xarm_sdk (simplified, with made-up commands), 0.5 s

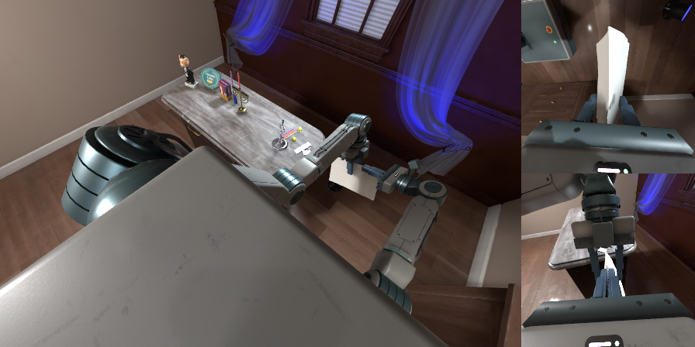R 674 -4 1007, 16 89 -42, 98 -18 0, 2. L 679 30 962, -7 -42 -91, 98 -18 0, 40. Camera 105 46 1614, 37 35 -86, 68 -73 0
right.set_servo_cartesian([674.1, -4.2, 1007.1, -179.4, -65.2, 79.4])
right.set_gripper_position(14)
left.set_servo_cartesian([678.8, 30.4, 962.3, 179.8, 25.0, 79.7])
left.set_gripper_position(307)

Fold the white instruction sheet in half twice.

right.set_servo_cartesian([674.3, -4.3, 1007.1, -179.3, -65.2, 79.3])
right.set_gripper_position(0)
left.set_servo_cartesian([677.8, 17.5, 936.5, 180.0, 25.0, 79.8])
